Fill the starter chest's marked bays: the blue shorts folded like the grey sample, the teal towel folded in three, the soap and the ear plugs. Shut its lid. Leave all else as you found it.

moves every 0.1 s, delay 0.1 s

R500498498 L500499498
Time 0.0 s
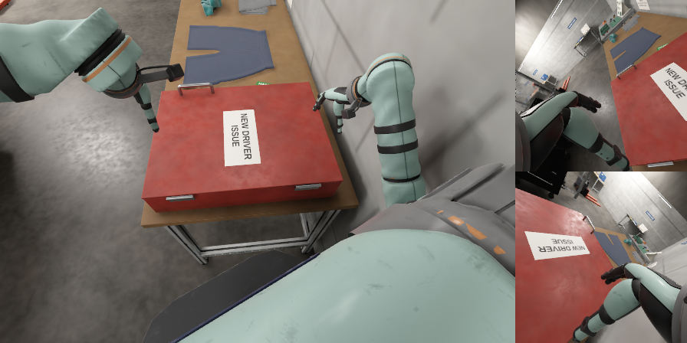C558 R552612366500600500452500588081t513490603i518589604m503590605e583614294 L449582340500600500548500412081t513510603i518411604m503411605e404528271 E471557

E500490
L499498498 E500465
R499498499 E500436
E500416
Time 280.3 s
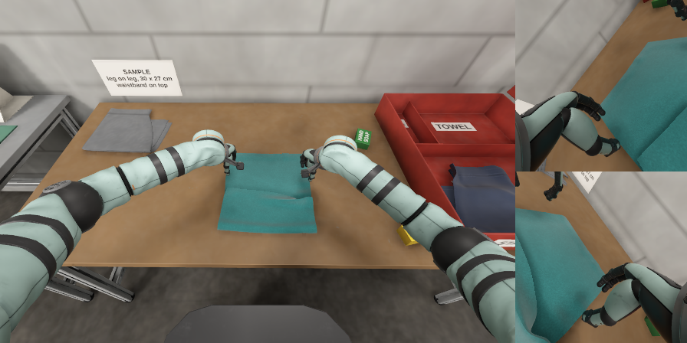C552 R544643367500600500478500597045t513511605i518568605m503568605e595600286 L482643373500600500483500401044t513489604i518432605m503433605e424586300 E500549

R499497499e503513506 Le494511505
Re504515507 Le493512506
Re504515508 L499497499e493513507
Re504515508 Le493514507
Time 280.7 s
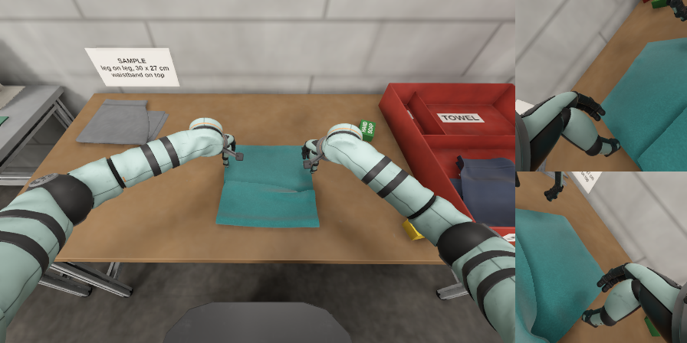C553 R544634365500600500478500598045t513511605i518568605m503568605e597598285 L482635370500600500484500401044t513489604i518432605m503433605e420583299 E500549

Re504516509 Le494513507
Re504516509 Le495513508
Re503515509 Le495513508
Re502514509 Le496512507
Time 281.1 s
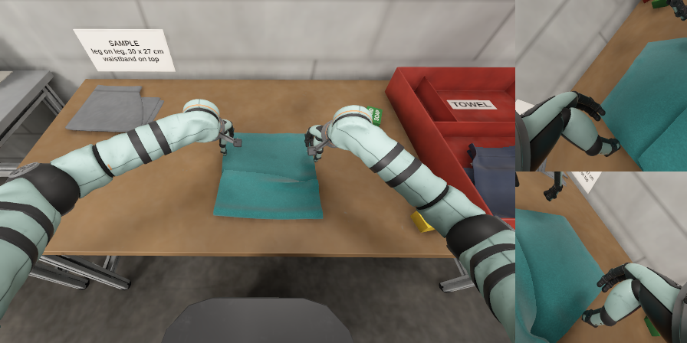C555 R544624360500600500478500597045t513511605i518568605m503568605e599595284 L482624366500600500484500401044t513489604i518432605m503433605e417579298 E500549

R500498499e502512509 L500499499e497511507
Re502510508 Le498509506
R500499499e501508506 Le499508505
R500499499e500505505 L500499499
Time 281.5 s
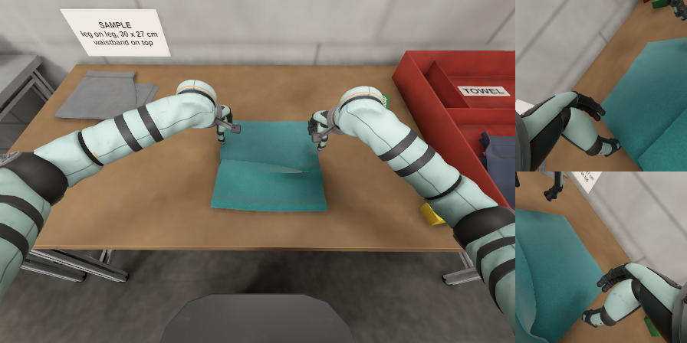C557 R544616356500600500478500597045t513511605i518568605m503568605e600592283 L482617362500600500483500401044t513489604i518432605m503433605e416576296 E500549

Re499503503
hold
hold
hold
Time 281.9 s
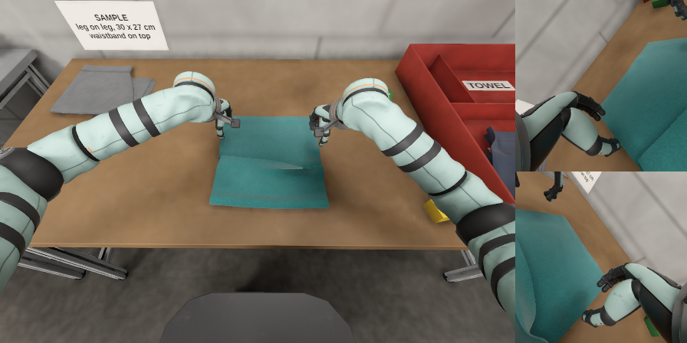C557 R544614356500600500478500597045t513511605i518568605m503568605e601591283 L482615361500600500484500401044t513489604i518432605m503433605e416575296 E500549

hold
R499500505500501500500t500501500i500498500m500498500 L500500504t500498500i500502500m500502500
R499500513500502500500i500499500m500499500 L500500510500499500500t500496500m500501500
R499501519500503500500t501511499i500493500m500497500 L500500515500498500500t501483498i500510499m500505499
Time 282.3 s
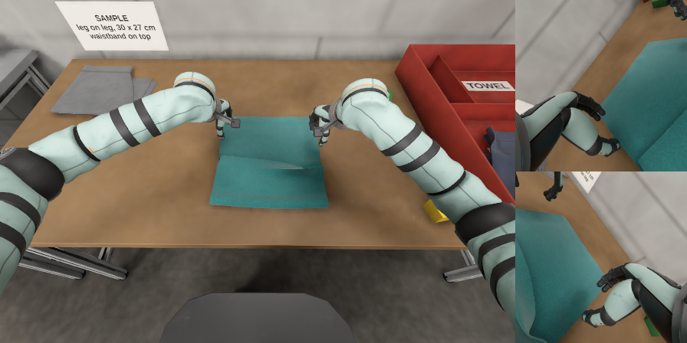C557 R544615357500600500478500598044t513511605i518568605m503568605e600591284 L482615362500600500483500401044t513489604i518433605m503433605e416575297 E500549

R499501523500503500500t500502500i500498500m500498500 L501501518500498500500t500497500i500503500m500503500
R499503525500503500500t500507499i500496500m500497500 L502503520501497500500t500488498i500508499m500506499
R499504526501503500500t501519495i500487497m500492498 L501505520501497500500t499505501i500498501m500500501
R499505525501504500500t500503500i500498500m500499500 L501506519500497500500m500499500
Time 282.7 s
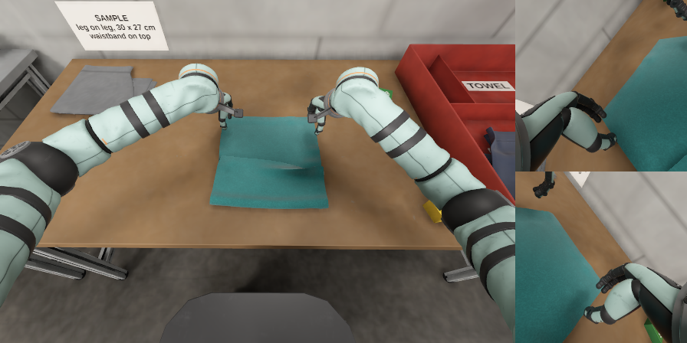C557 R543616368500600499483501599033t513518604i518563605m503564605e593588290 L482617371500600500488500401026t513478603i518440604m503438605e423574299 E500549

R499507522501504500500t499494501i500503501 L501507518501497500500
R499508520501504500500m500503501 L501509516501498500500
R500509518501504500500 L500510514501498500500
R500510516501503500500t500497500 L500510513501497500500
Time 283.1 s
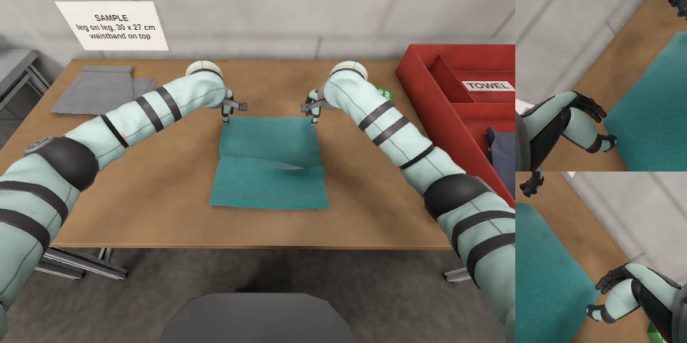C557 R543620379500600499489501599033t512517604i518562605m503563605e586586294 L483621380500600499491499400034t512484604i518437606m503437605e431574301 E500549

R500511515501503500500 L500511511
R499512512 L500512508
R500513508 L500511505
R500511504 L500509503
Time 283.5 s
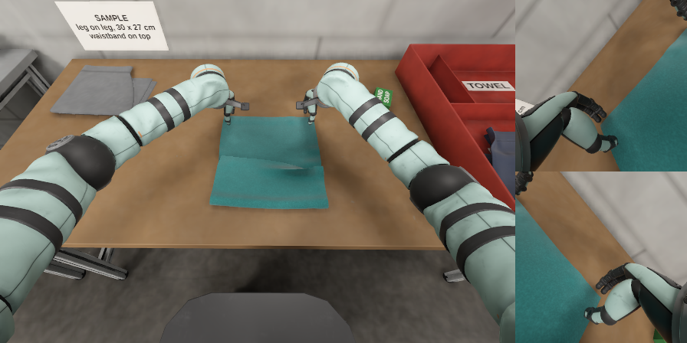C557 R543626385500600499492501600035t512515604i518563606m503563605e580585297 L483627385500600500493500400035t512484604i518437606m503436605e436575302 E500549

R500508502 L499506502
R500504500 L500503500
R499500499
hold
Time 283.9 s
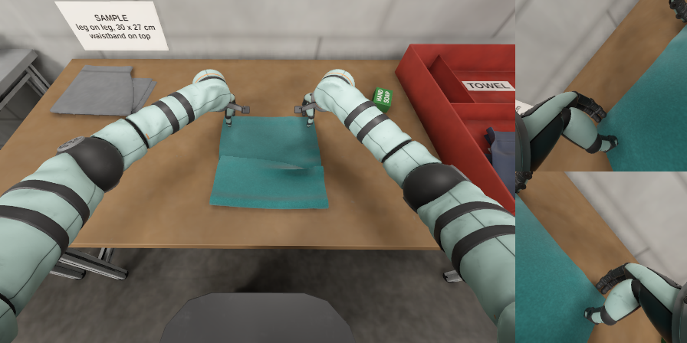C557 R543630386500600500492500600035t512515604i518563606m503563605e579585297 L483630386500600500493500400035t512484604i518437606m503436605e438576302 E500549

L499498498
hold
hold
hold
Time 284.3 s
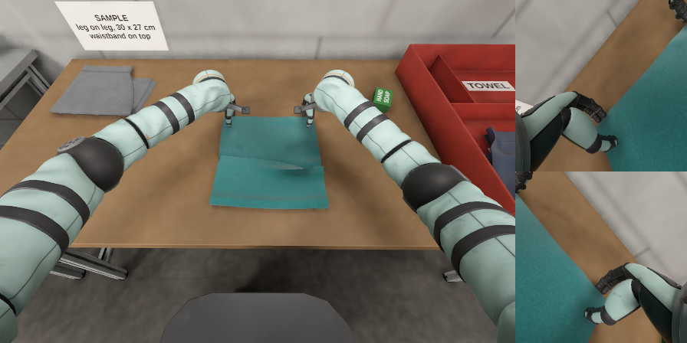C557 R543630386500600500492500600035t512515604i518563606m503563605e579585297 L483630386500600500493500400035t512484604i518437606m503436605e438576302 E500549

R500498498
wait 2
R500501498 L500501498
R499503497 L500503498
R499504497 L500504499
R499503497 L500504499
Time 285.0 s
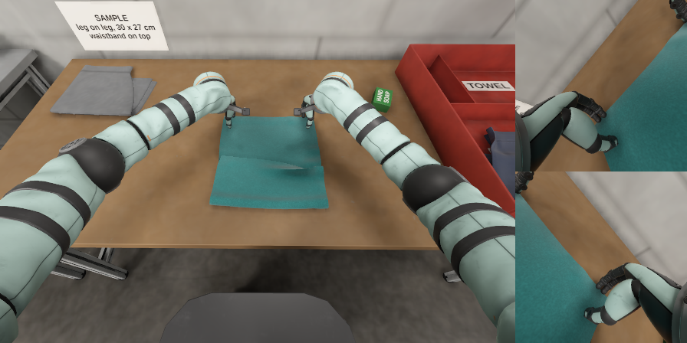C557 R542631386500600500492500600035t512515604i518563606m503563605e579585296 L483631386500600500493500400035t512484604i518437606m503436605e438576302 E500549

R500501498
L499500498
hold
hold
R500500497t500503500i500496499m500497500 L499500497t500497500i500503500m500502501
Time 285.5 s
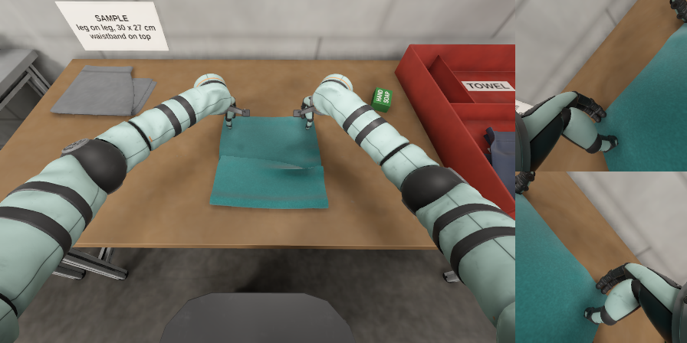C557 R542632386500600500492500600035t512515604i518563606m503564605e579586297 L483632386500600500493500400035t512484604i518437606m503436605e439577302 E500549

R500499496t500505500i500494500m500495500 L499499496t500495500i500506500m500504500
R500499496 L499499496t500495500m500505500
R500499496t500504500i500496500m500496500 L500500496t500496500i500506500m500505500
R501499496t500504500i500494500m500496500 L500499496t500496500i500506500m500505500
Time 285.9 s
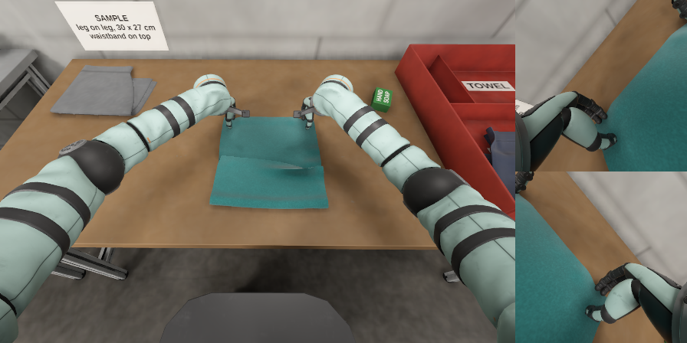C557 R542632385500600500492500600026t512520604i518558605m503559605e580587296 L483632385500600500493500400025t512479604i518442606m503441605e438577302 E500549

R501500496i500494500m500496500 L499499496t500496500i500506500m500505500
R500499496t500504500i500495500m500496500 L499500496t500496500i500506500m500505500
R500499496t500504500i500494500m500495500 L499500496t500496500i500507499m500505500
R500500496i500494500m500495500 L500499496t500496500i500507499m500505500
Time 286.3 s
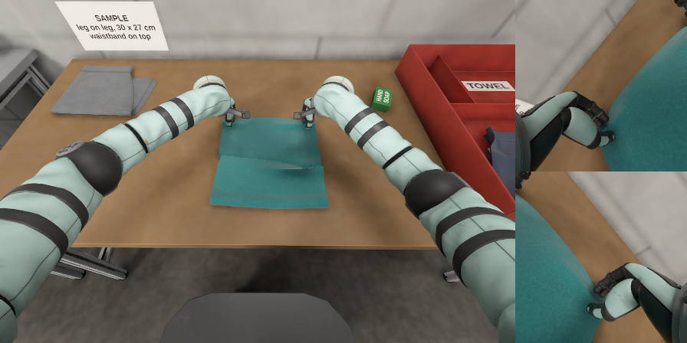C557 R543632384500600500492500600017t513524604i518552606m503554605e581587295 L483632384500600500493500400015t513475604i518448606m503447605e436577301 E500549

Rt500504500i500494500m500495500 L500500496t500496500i500507499m500505500
R500500496t500504500i500493499m500495500 L499500496t500496500i500506500m500505500
R500500496t500504500i500493499m500495500 L499500496t500496500i500506500m500505500
R500500496t500504500i500493499m500494500 L499500496t500496500i500506499m500505500
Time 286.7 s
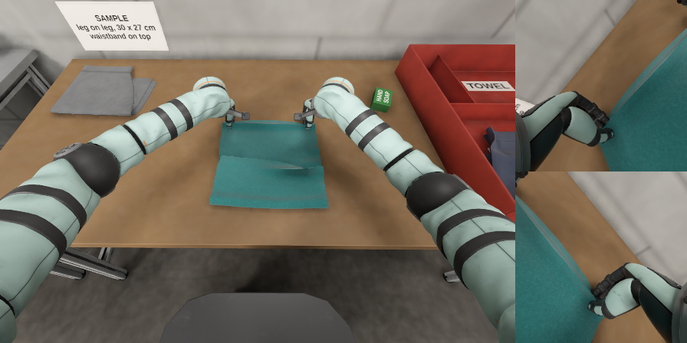C557 R543632383500600500492500600008t513527604i518546606m503550606e582588295 L483632383500600500493500400006t513472605i518454606m503453605e435578301 E500549

R501500496t500505500i500494499m500494500 L499500496t500495500i500507498m500505500
Rt500505500i500493498m500493499 Lt500494500i500507498m500505500
Rt500501500m500493499 Lt500498499i499502499m500506499
Ri499497499m500492499 Lt500497499i499503499m500505499
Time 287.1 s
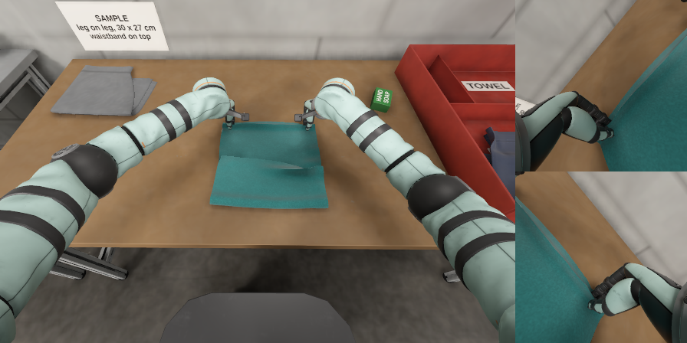C557 R543632382500600500492500600004t513528605i519543606m503545607e582589294 L483631382500600500493500400002t513471606i519456606m503456606e435578301 E500549

Rt500510497i499493497m501496497 Lt502480493i498513495m501507496
Rt502527489i497484492m501492494 Lt504465483i497521489m501511493
Rt505539479i496475485m501488491 Lt506456474i496528483m501514491
Rt506543474i495473483m501486491
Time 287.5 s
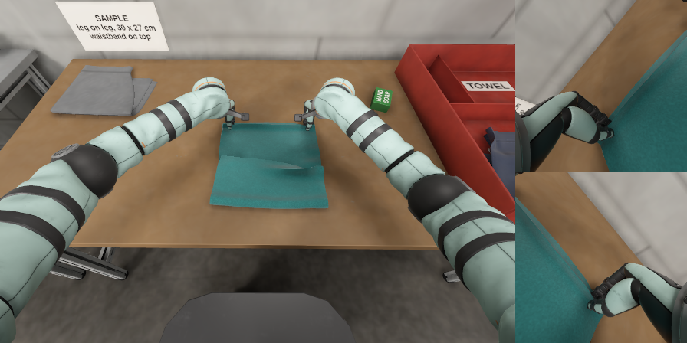C557 R543632382500600500492500600001t513529605i518541605m504543605e582589294 L483631382500600500493500400000t513470605i518458606m504457606e434578301 E500549

Rt505541475
hold
Lm501515490
hold
Rm501485492
hold
Rt505541475
Rm501485491
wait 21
R500497498 L499497497
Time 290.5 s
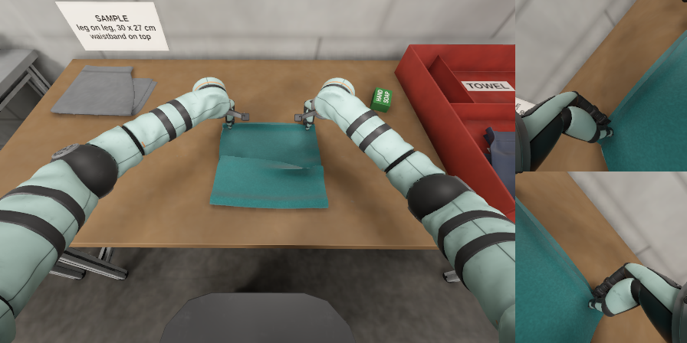C557 R543632382500600500492500600001t513529605i518541605m504543606e582589294 L483631382500600500493500400000t513469605i518457606m503457606e435578301 E500549

R501492495 L499492495
R501487492 L500488492
R500484488 L500484488e490494501
R500483485 L500483485
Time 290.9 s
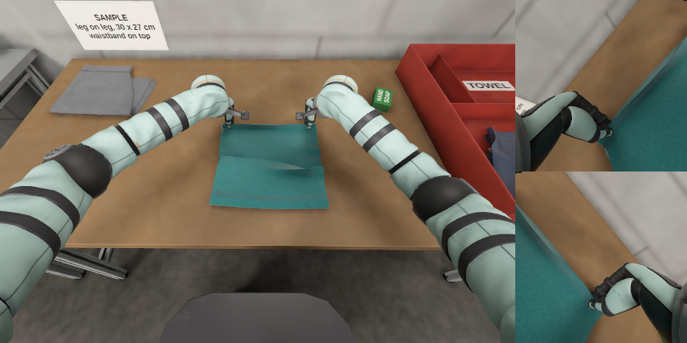C557 R543627378500600500492500600000t513529605i518541605m504543606e585589292 L483627379500600500493500400000t513469605i518457606m503457606e430577300 E500549

R500483483 L499483482
R500484482 L499484481
R500485482 L500485481
R500484482e509498497 L500485482
